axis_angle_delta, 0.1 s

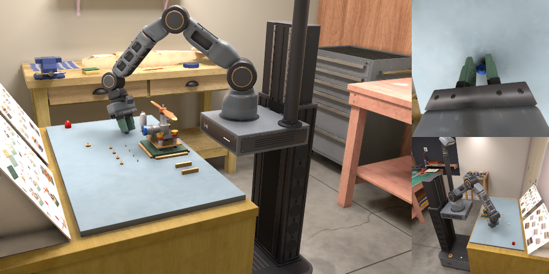R 465 -157 44, -14 40 -91, 94 33 0, 22. Base. Camera 852 1285 550, -42 -84 -34, -90 44 2

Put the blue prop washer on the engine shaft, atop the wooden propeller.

position: 0.0 0.0 0.5; rotation: -0.60 -0.58 -0.56 0.1; gripper: 0.0
base: 0.0 0.0 0.0
